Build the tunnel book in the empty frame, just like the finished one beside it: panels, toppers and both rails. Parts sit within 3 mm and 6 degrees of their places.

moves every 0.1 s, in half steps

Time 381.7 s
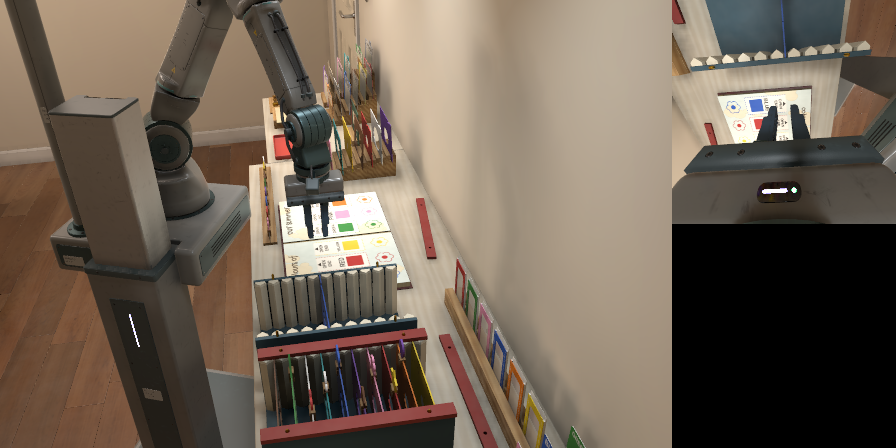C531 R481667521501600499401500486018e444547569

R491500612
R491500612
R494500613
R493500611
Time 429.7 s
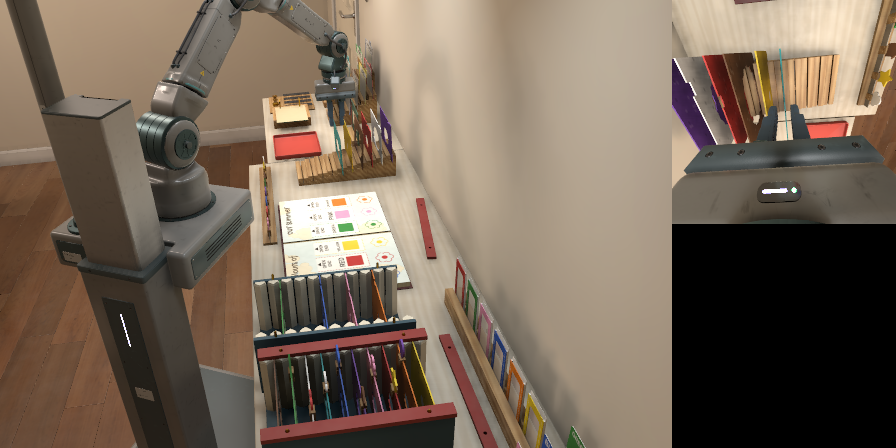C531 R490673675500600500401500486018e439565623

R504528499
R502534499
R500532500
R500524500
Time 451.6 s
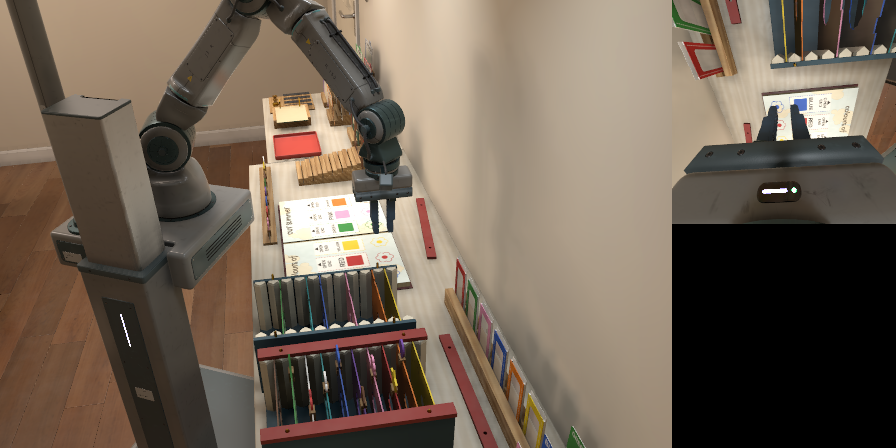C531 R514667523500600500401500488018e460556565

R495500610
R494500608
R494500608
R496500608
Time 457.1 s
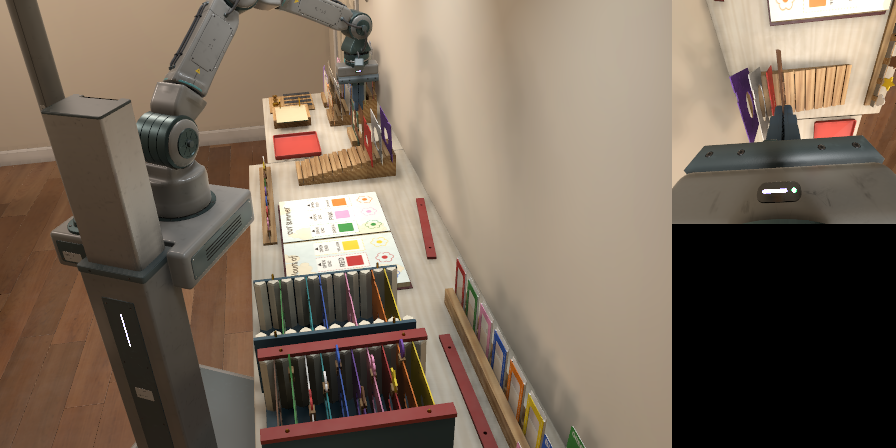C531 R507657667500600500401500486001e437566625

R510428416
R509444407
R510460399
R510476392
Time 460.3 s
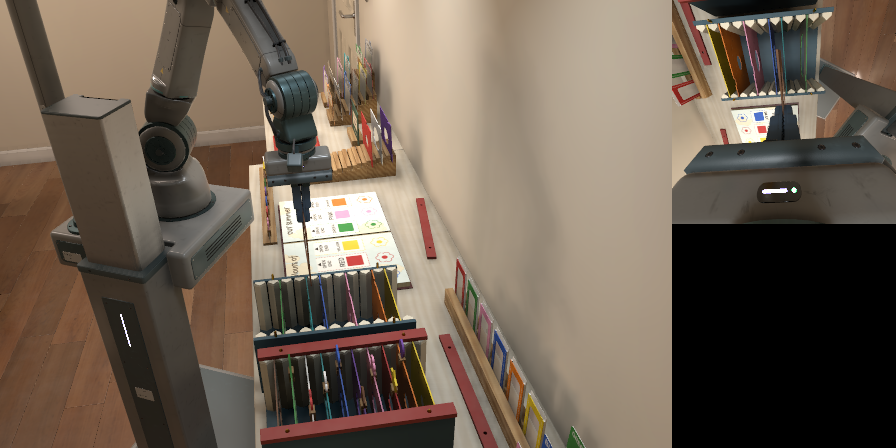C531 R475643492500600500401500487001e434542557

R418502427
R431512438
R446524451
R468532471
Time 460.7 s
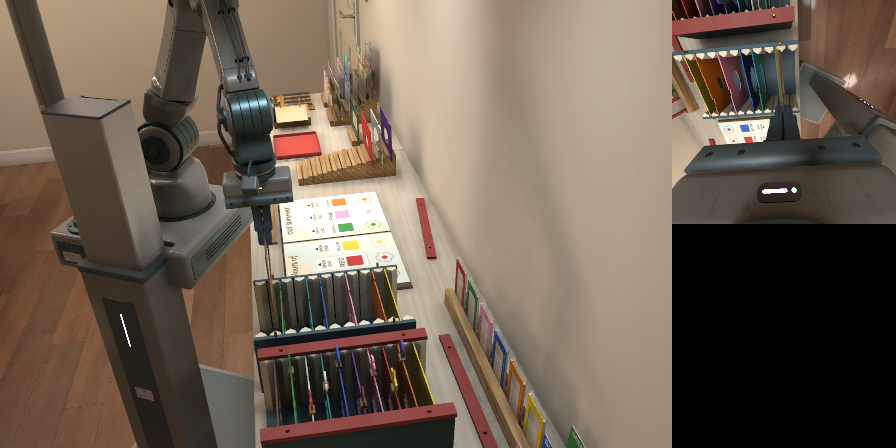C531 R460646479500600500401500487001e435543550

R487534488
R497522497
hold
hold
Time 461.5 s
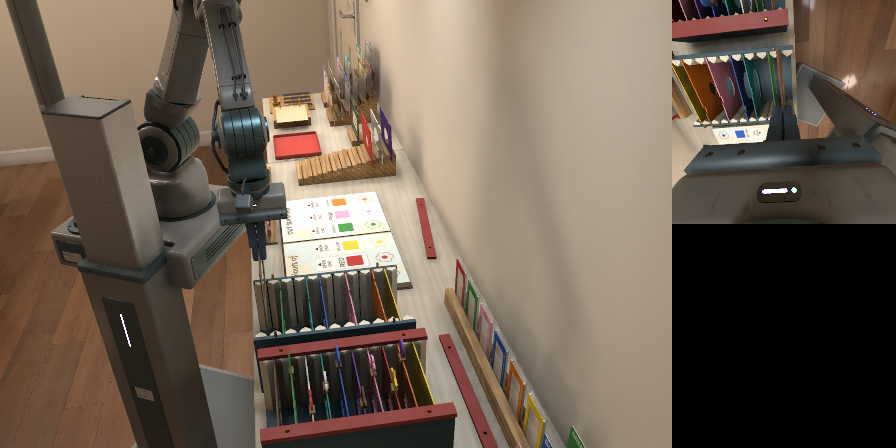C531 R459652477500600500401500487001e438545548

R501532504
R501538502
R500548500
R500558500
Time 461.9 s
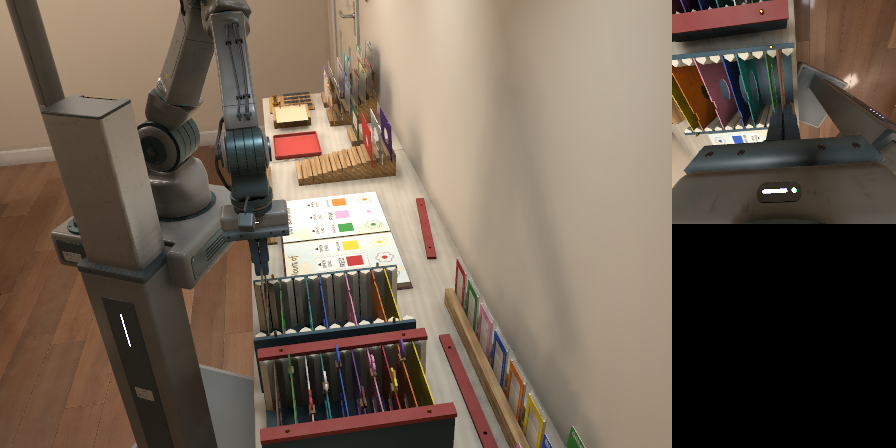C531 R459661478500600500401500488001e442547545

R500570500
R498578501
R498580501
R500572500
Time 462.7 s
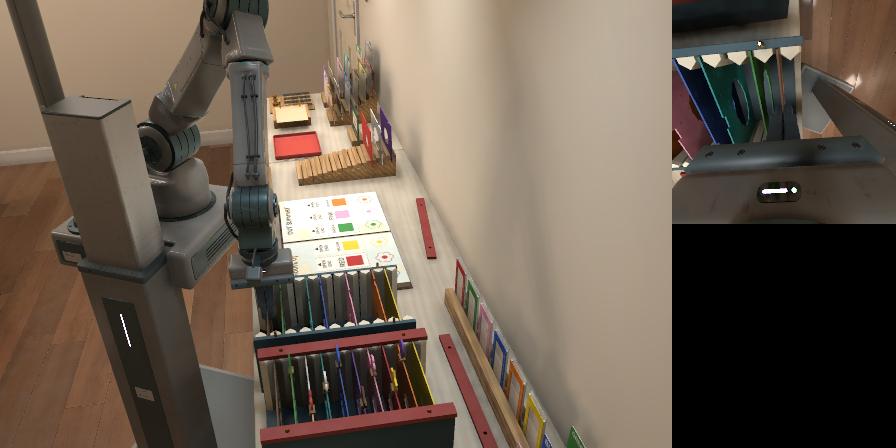C531 R459684478500600500401500488001e453558533

R500500500
hold
R500500500500500500513
hold
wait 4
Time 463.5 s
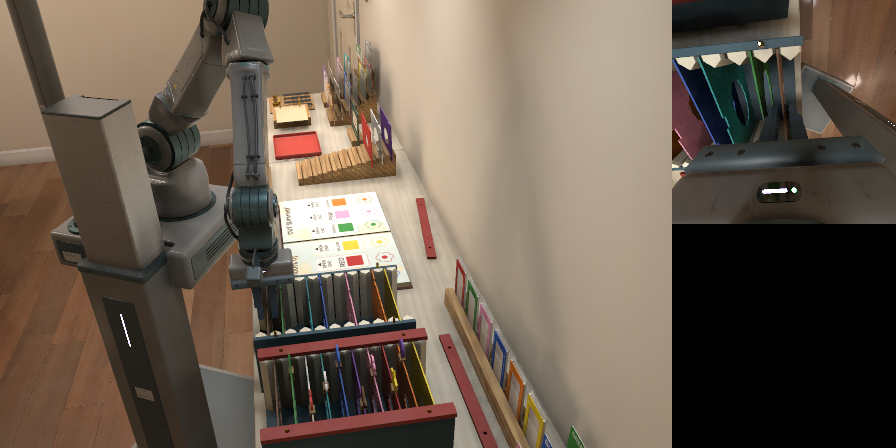C531 R459684478500600500401500488014e453558533

hold
hold
R500482500
R501462504
R504438518
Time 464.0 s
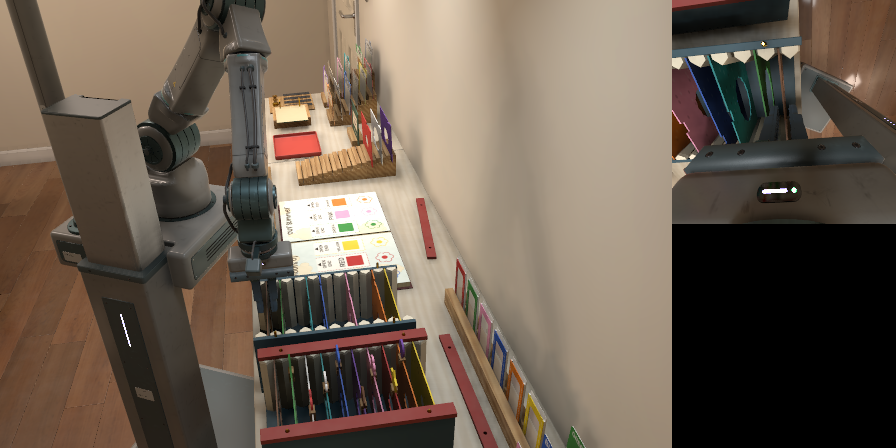C531 R459679478500600500401500488014e451556535

R512424532
R534436552
R557460569500500500504
R572482576
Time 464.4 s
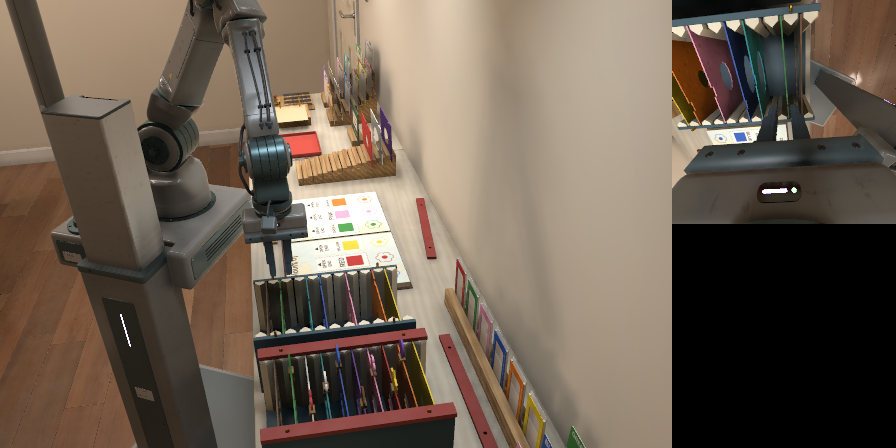C531 R467667490500600500401500488018e446548549

R579494578
R581500577
R581502577
R580500575
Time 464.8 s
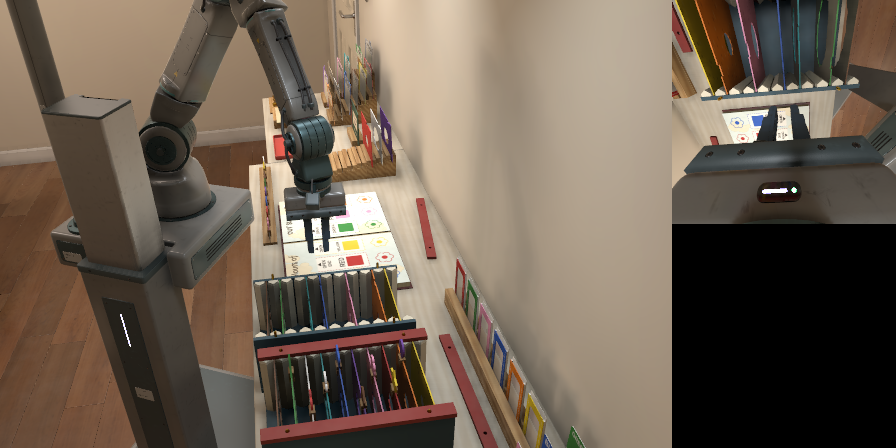C531 R484667507500600500401500488018e448549560

R578500576
R577500578
R575502584
R572500587
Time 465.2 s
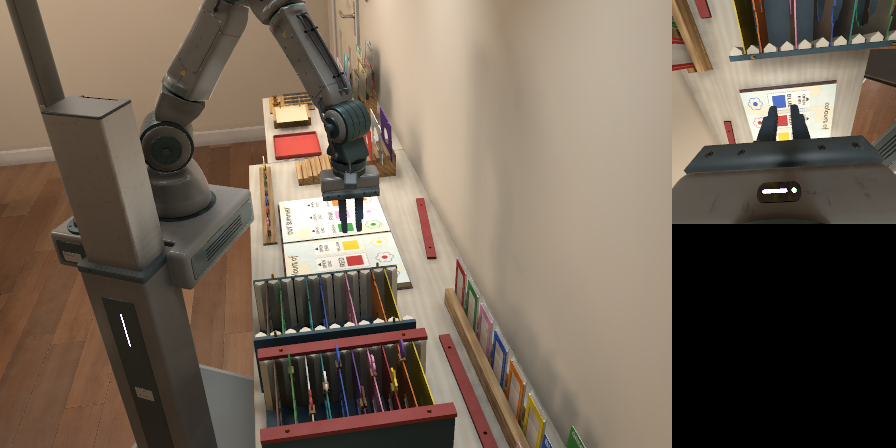C531 R501667525499600500401499488018e452551570

R566500589
R557500594502498499500
R552500596
R545500601
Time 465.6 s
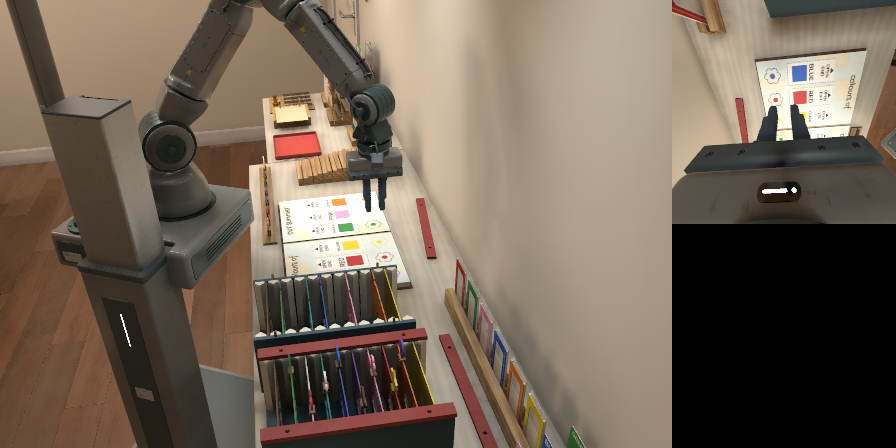C531 R513667545500600500401500487018e454553580

R537502603
R530500606
R524500606
R516500609
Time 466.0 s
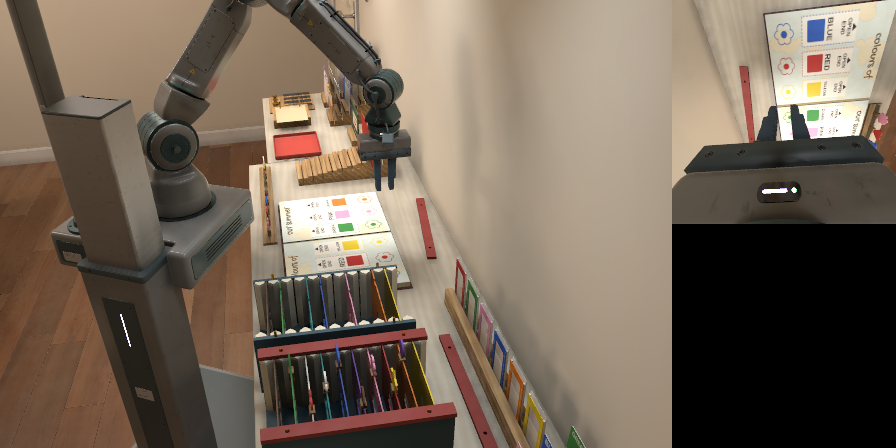C531 R518667568500600500401500487018e453555591

R510500609
R504500611
R498500611
R493500611
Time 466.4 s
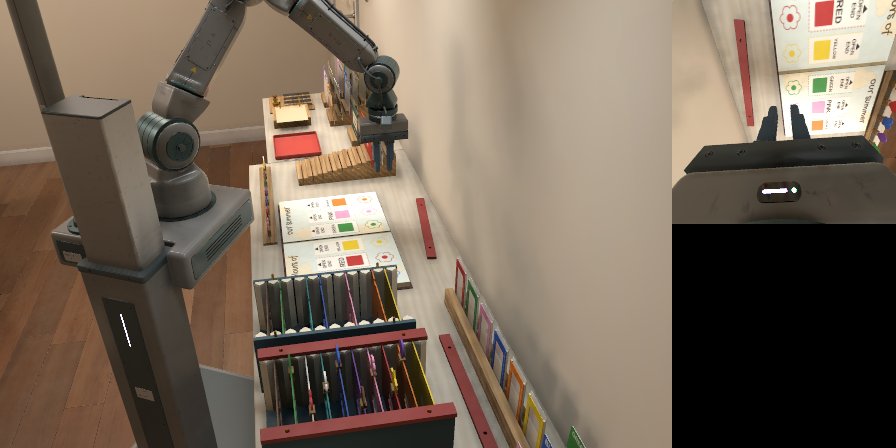C531 R519667589500600500401500487018e449557601

R493500609
R493500609
R493500611
R493500611
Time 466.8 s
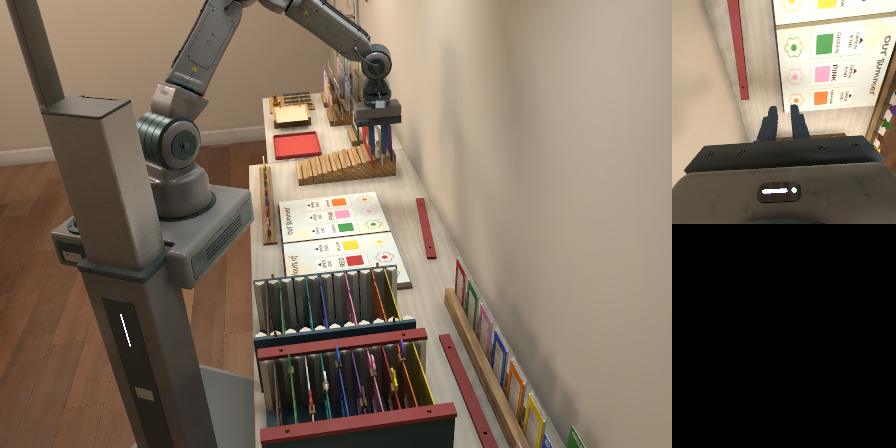C531 R517667613500600500401500487018e445559611

R495500610
R495500610
R493502609
R491502610
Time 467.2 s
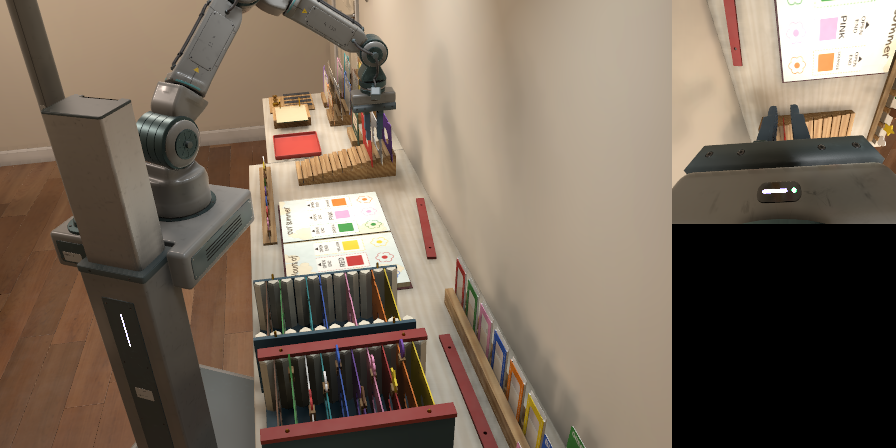C531 R515667640500600500401500487018e442564620

R493500611
R493500611
R493500609
R494500606
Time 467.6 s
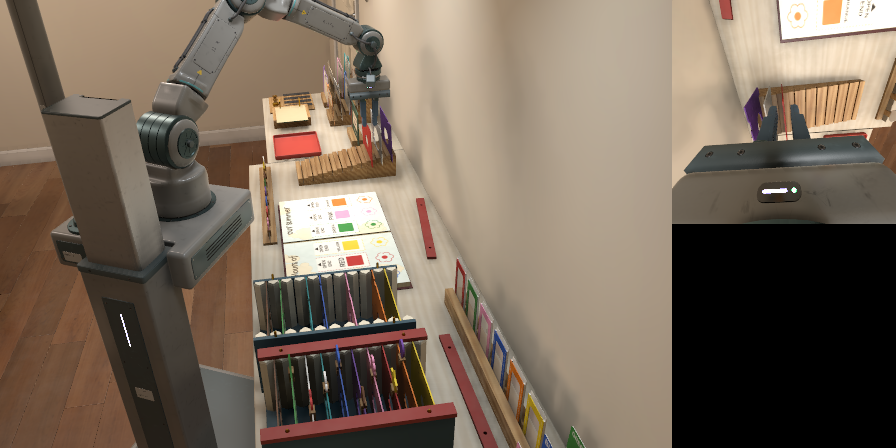C531 R513667663500600500401500487018e440572630

R494500600502498499500
R496502576
R499500549
R500498523500500500500
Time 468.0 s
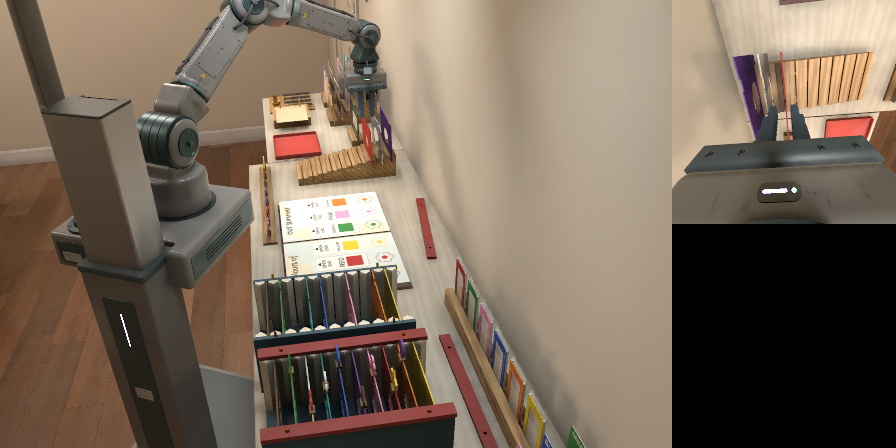C531 R512667678500600500401500486018e441580636

R500500506
hold
hold
hold
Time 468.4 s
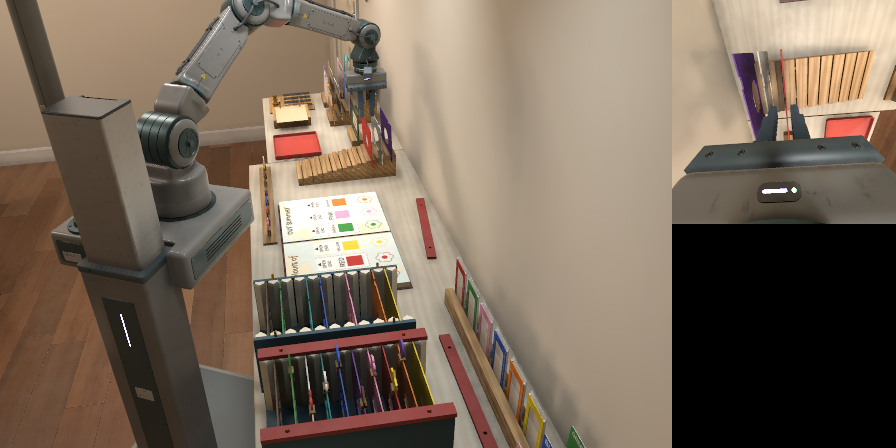C531 R512667678500600500401500486018e441581636

R500508500
R500518500
R500530500
R500538500
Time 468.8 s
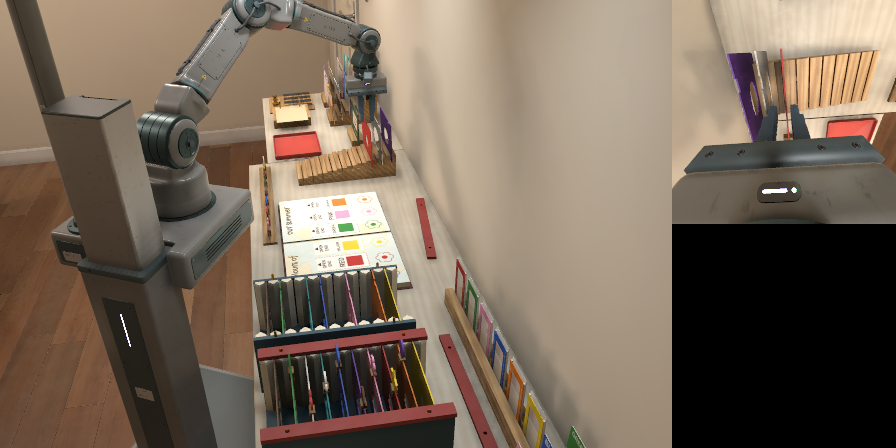C531 R512672678500600500401500486018e442582637

R500534500
R500524500501500502500
R500512500
hold
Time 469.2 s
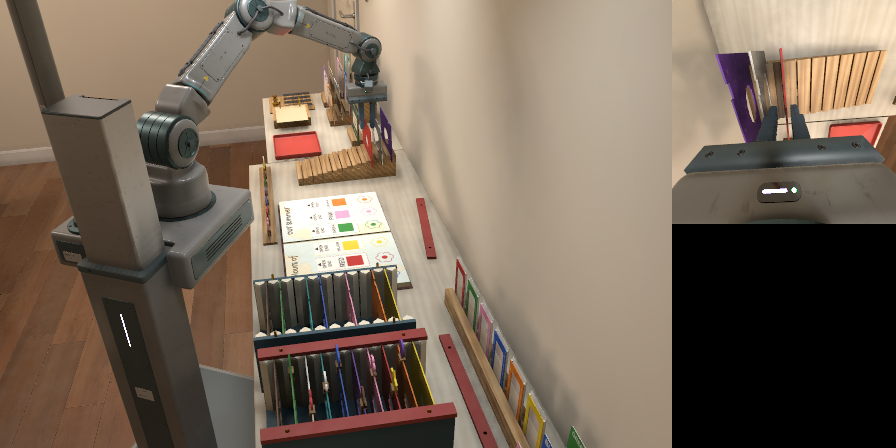C531 R512676678499600500401499486018e443585638

hold
R499498498500500500482
hold
hold
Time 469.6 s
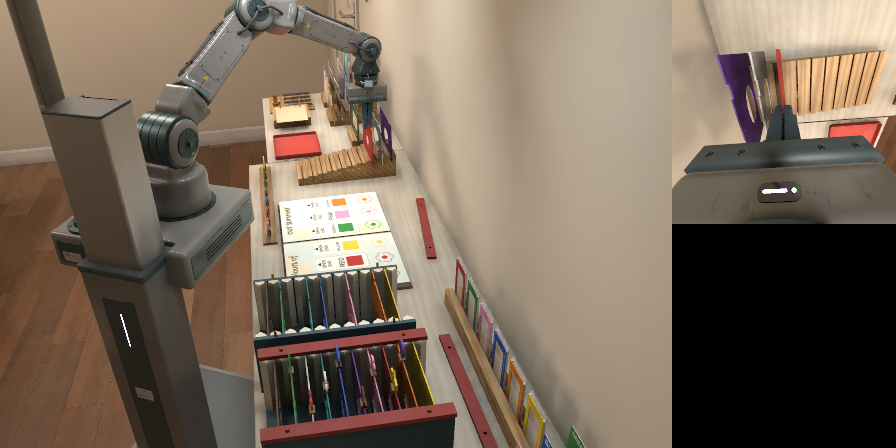C531 R512676678499600500401499486001e443584637

R500500500
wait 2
R500484500
R499464498
R502438487
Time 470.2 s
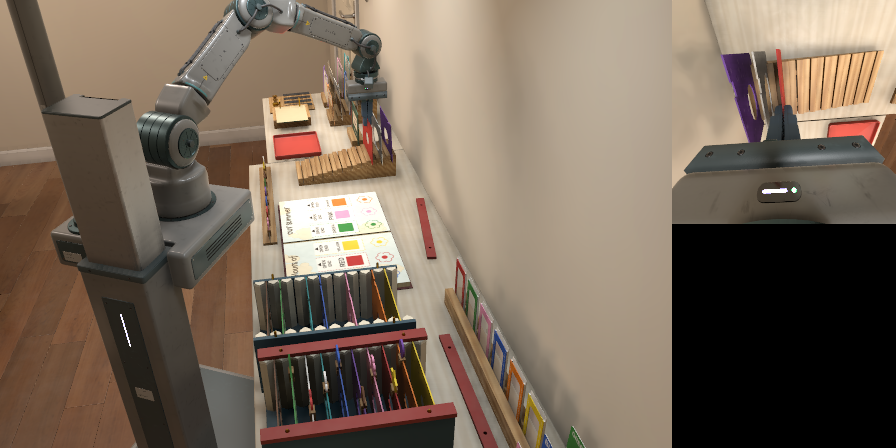C531 R512674678499600500401499486001e442583637

R503422473
R508418450
R509420431
R509424418
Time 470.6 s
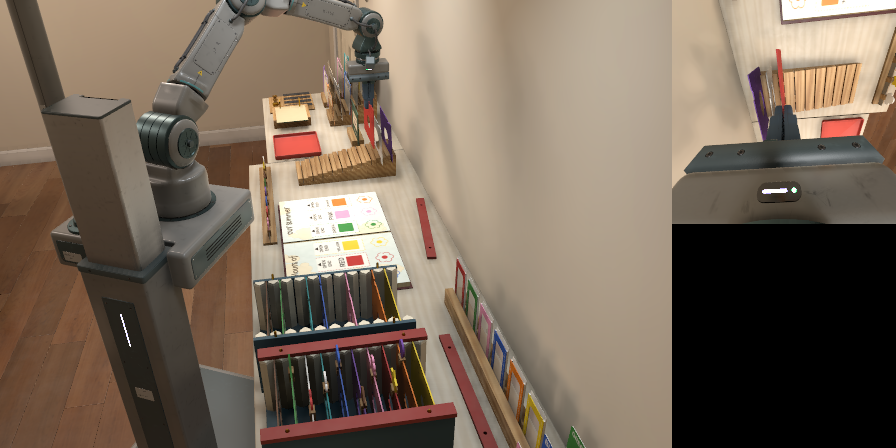C531 R514656668499600500401499486001e440572630

R507432413
R503446408
R500462400
R495478393
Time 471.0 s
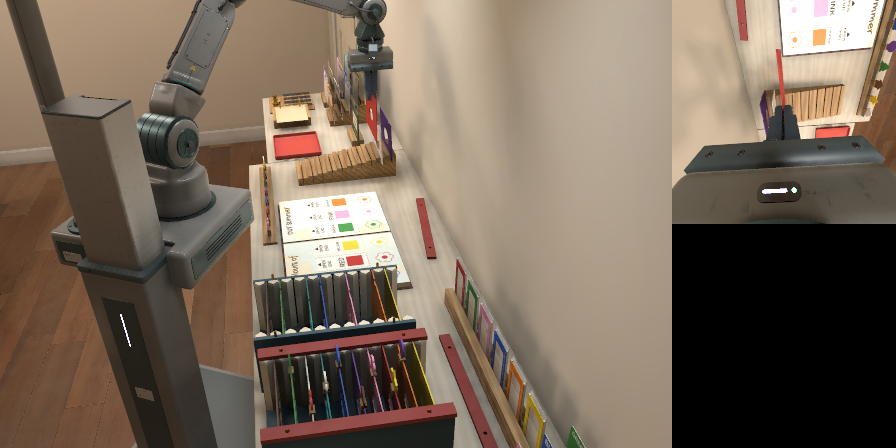C531 R515644648499600501401499486001e437560619

R494490389
R492498390
R492500390
R490500389
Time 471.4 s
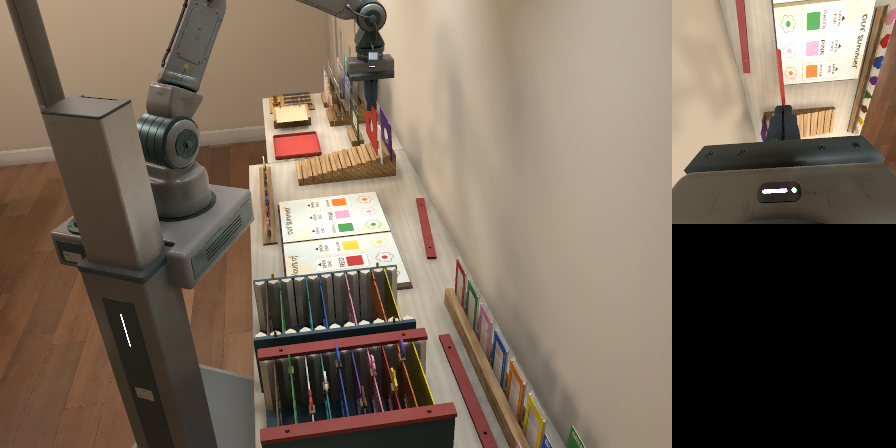C531 R514643624499600501401499486001e434552608

R490498391
R492498390
R492500390
R492500388497502499500
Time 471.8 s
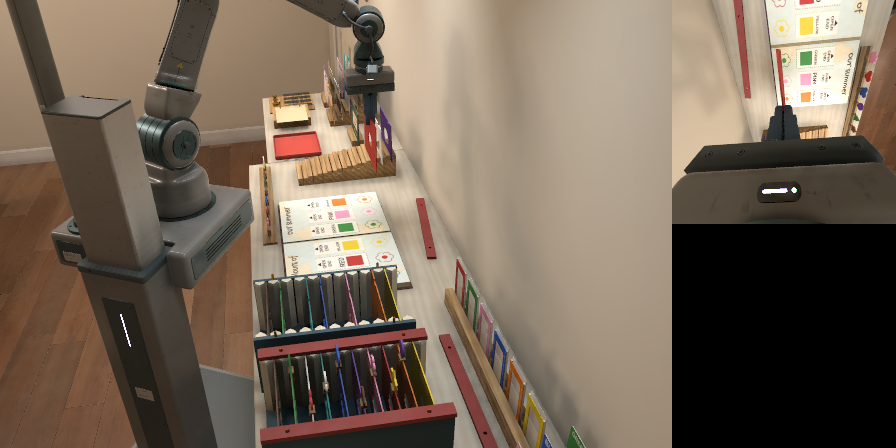C531 R512643604499600501401499486001e433547597

R492498388
R490498391500500500500
R492500390
R492500390
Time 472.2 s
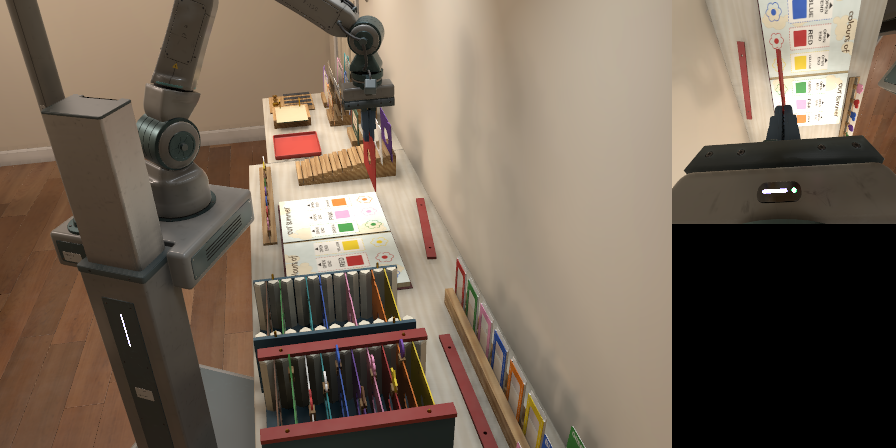C531 R510643577500600501401500487001e433544589

R490500391
R490500389
R492500388
R492500390
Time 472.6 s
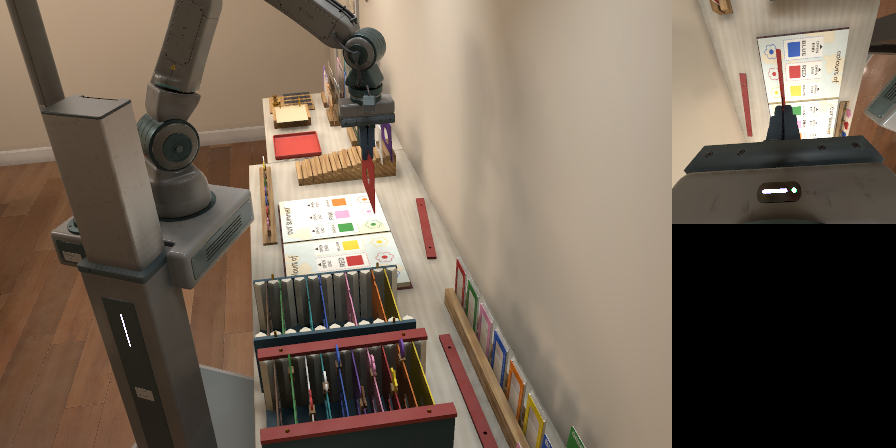C531 R509643556500600501401500487001e437544581

R490500391
R490500391
R492500390
R492500390
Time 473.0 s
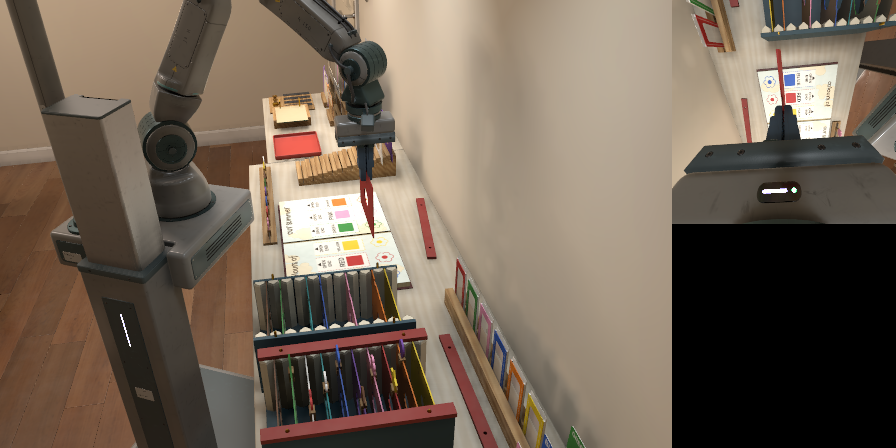C531 R507643529500600501401500487001e443546574

R490500389
R490498389
R492498390
R493500392
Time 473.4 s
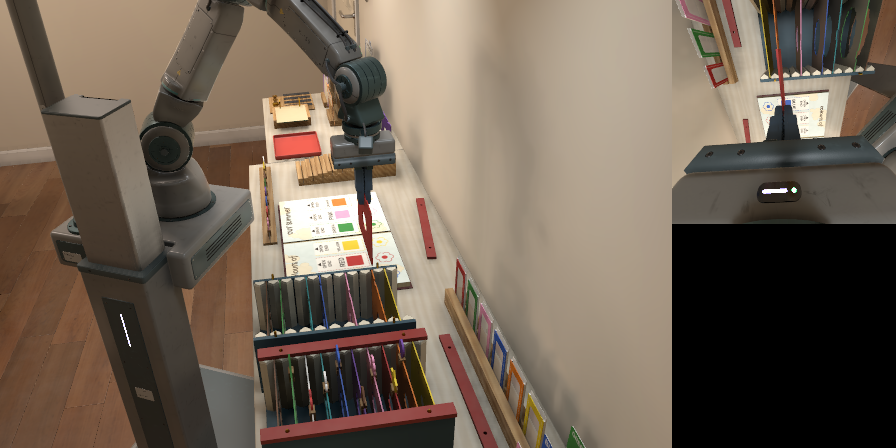C531 R505643505499600501401500487001e451550564

R492504395
R491514410500502500500
R494524430
R496532461
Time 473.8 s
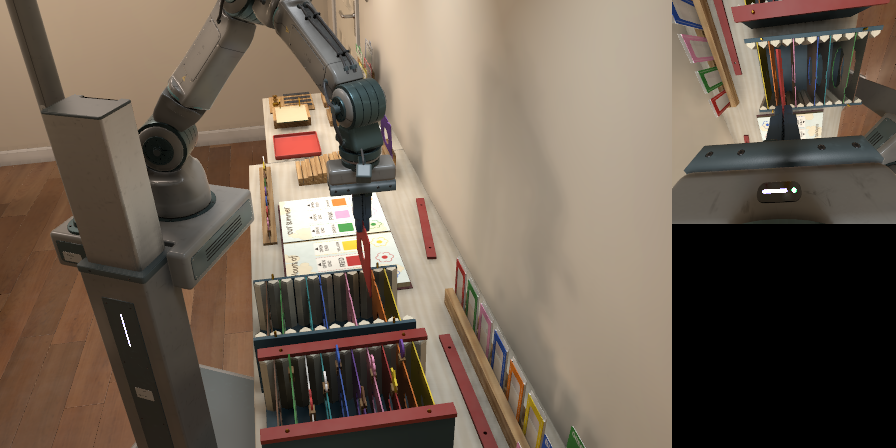C531 R504646486499600501401499488001e459556553

R498534484
R499522496
hold
hold
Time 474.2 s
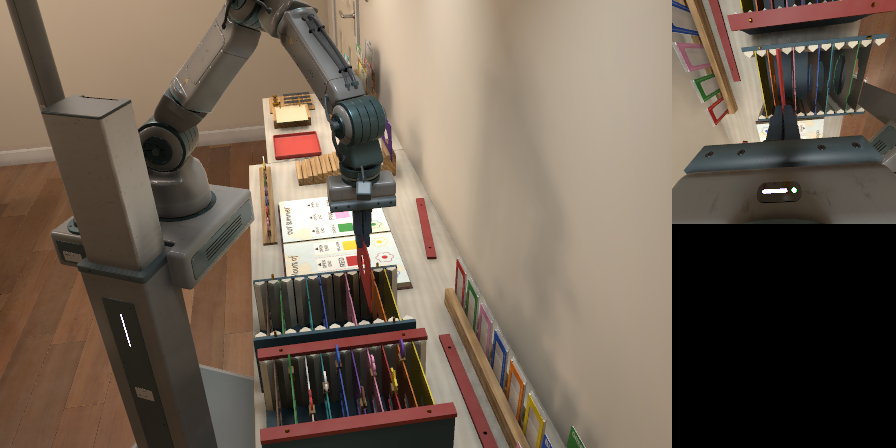C531 R504650483499600501401500488001e461558551

hold
R501500502
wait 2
R499510498
R499522498
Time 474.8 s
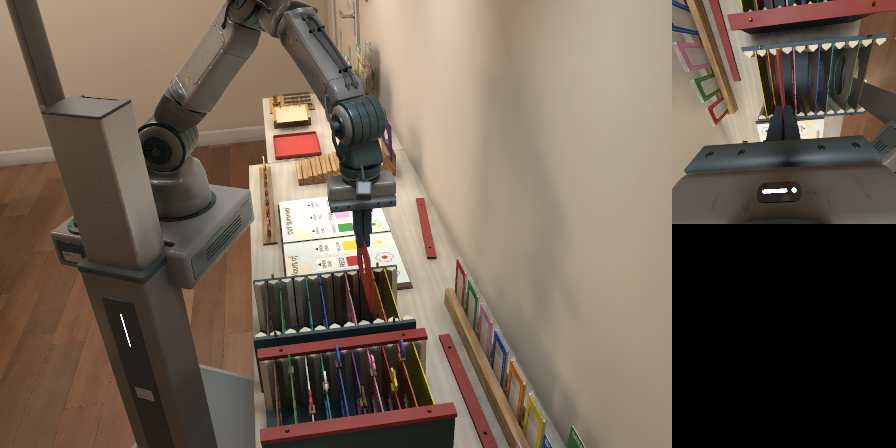C531 R504651483500600501401500488001e461559551

R501532497
R501538497
R500548500499500498500
R500558500
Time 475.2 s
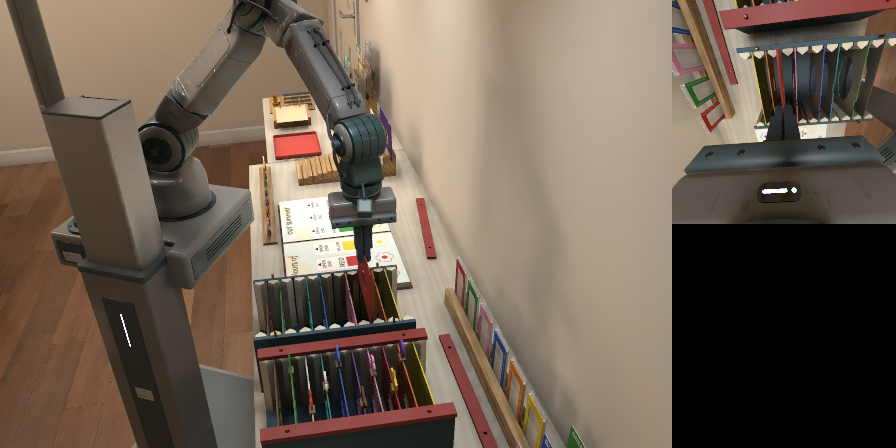C531 R504660483500600501401500488001e464561549

R498570501
R500576500
R501578502
R500572500
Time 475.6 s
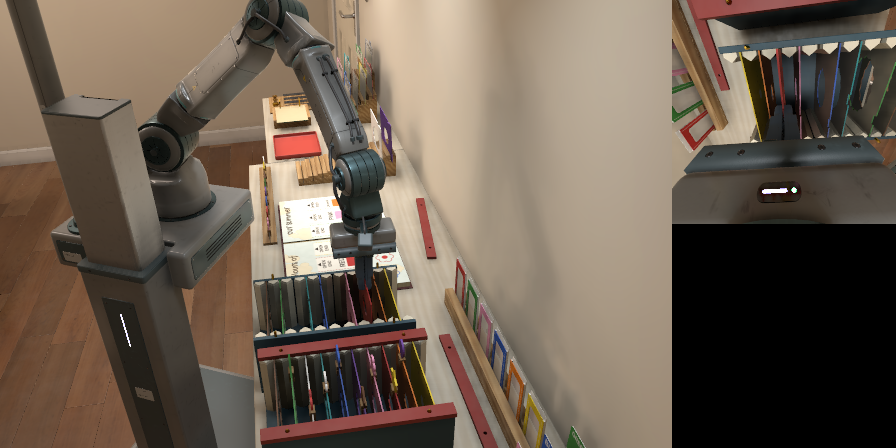C531 R504676483500600501401500488001e469568546

R500554500
R500534500
R498516501
hold
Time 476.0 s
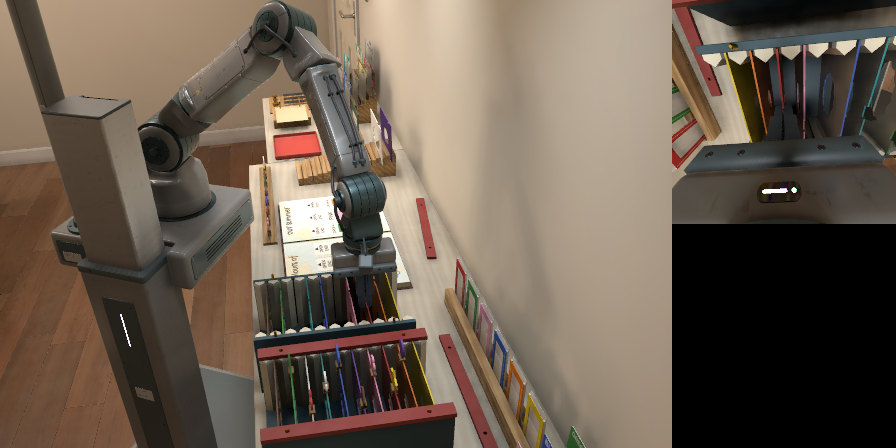C531 R504684483500600501401500488001e472571544

hold
hold
R500500500500500500513
hold
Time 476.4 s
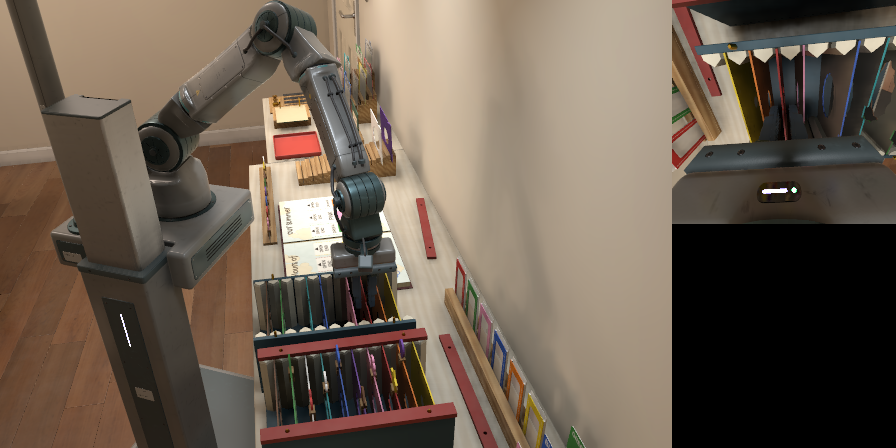C531 R504684483500600501401500488014e472571544

hold
R500500500
hold
hold
hold
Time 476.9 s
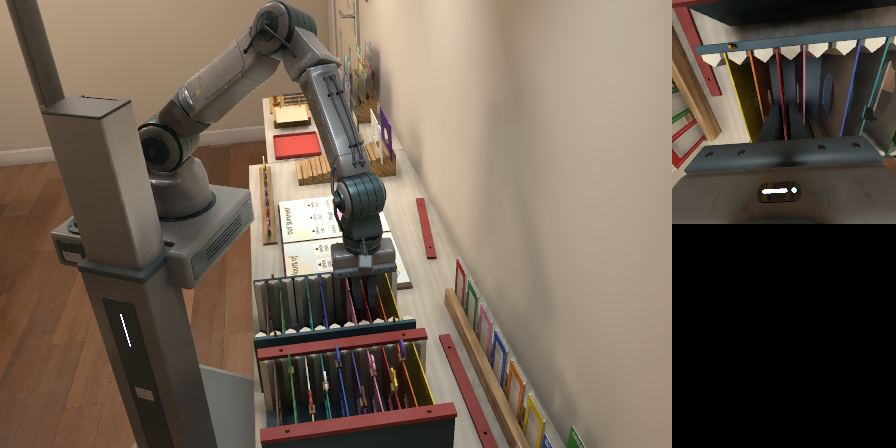C531 R504684483500600501401500488014e472572544

hold
R500484500
R501462502
R502436516
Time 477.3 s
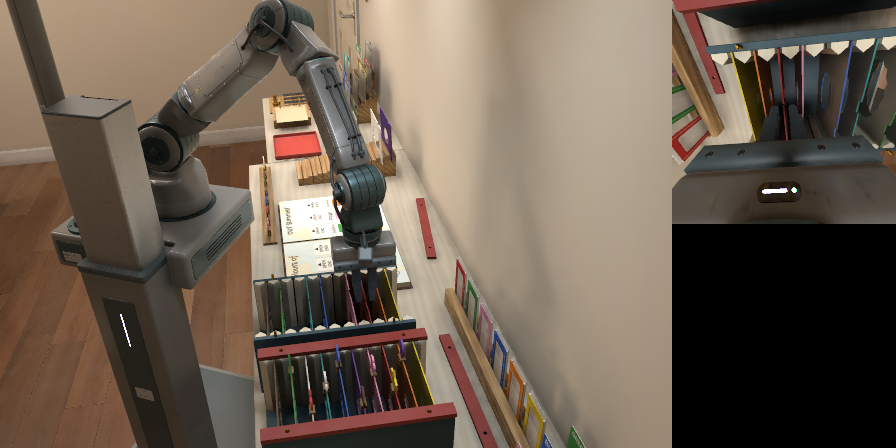C531 R504679483500600501401500488014e471570545

R502422535
R506432564
R508452586498500501504e473462572
R509476601
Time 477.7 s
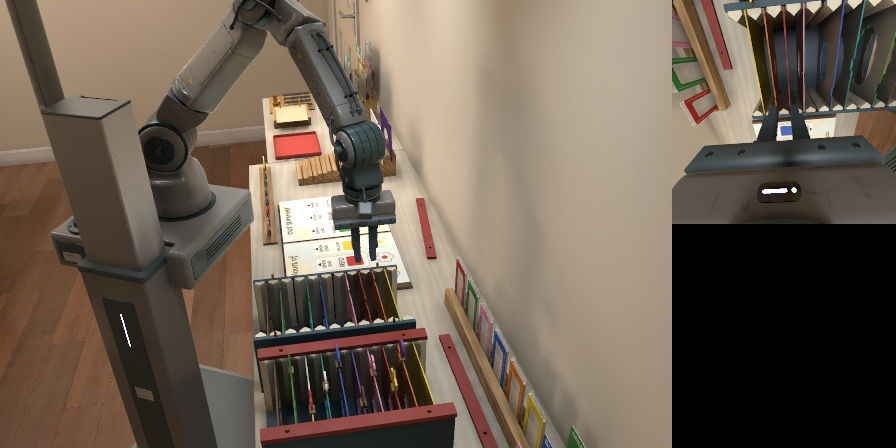C531 R505666498500600500401500488018e464560557

R510492609
R510500609
R512500609
R512500610
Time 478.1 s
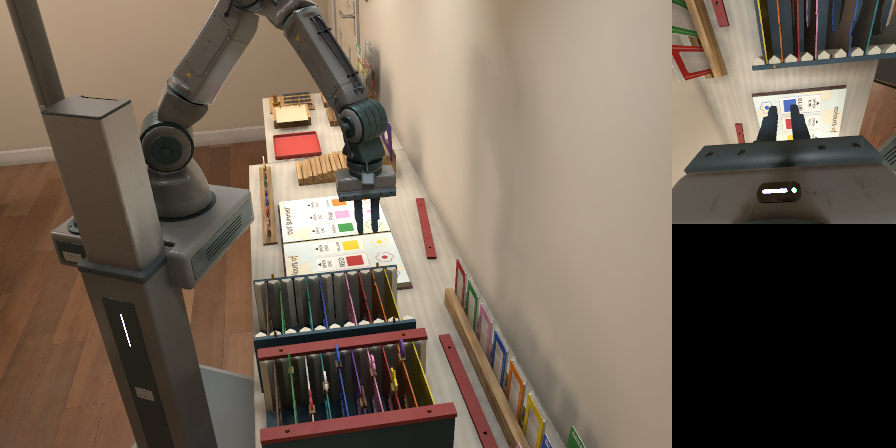C531 R507666522500600499401500488018e458555571

R510500611
R510500609
R510500609
R510502611
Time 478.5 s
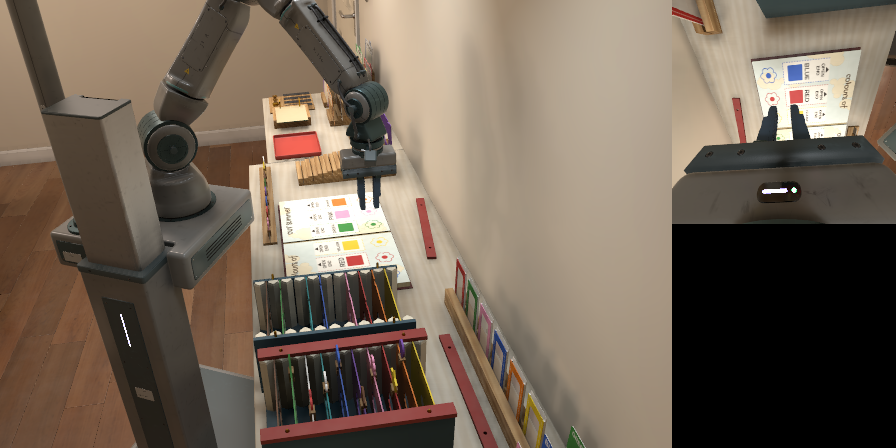C531 R509666546500600499401500488018e452553582

R510502611
R512500610502498499500
R512498609
R510500609
